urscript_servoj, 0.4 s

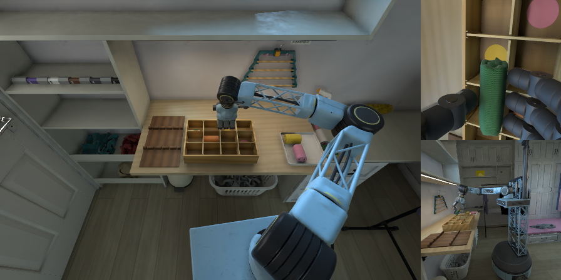R joints 53 89 94 120 73 -89 74, 709 13 165, 34 -7 -94, -93 13 -34, 31, tips 0 -28 174, 30 27 177, 0 27 177, -30 27 177. Torso joints 593. Base. Camera 15 193 889, 62 -9 -78, -14 -99 0
servoj([0.9260, 1.5515, 1.6474, 2.0879, 1.2800, -1.5565, 1.2988])
rq_move(202)
set_thumb([0.000, -0.028, 0.174])
set_index([0.030, 0.027, 0.177])
set_middle([0.000, 0.027, 0.177])
set_ring([-0.030, 0.027, 0.177])
set_torso([0.593])
set_base([0.000, 0.000, 0.0000])

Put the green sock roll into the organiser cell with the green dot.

servoj([0.6820, 1.5647, 1.6632, 1.7982, 1.4634, -1.6180, 1.2547])
rq_move(227)
set_thumb([0.000, -0.002, 0.164])
set_index([0.030, 0.013, 0.173])
set_middle([0.000, 0.013, 0.173])
set_ring([-0.030, 0.013, 0.172])
set_base([0.000, 0.000, 0.0001])
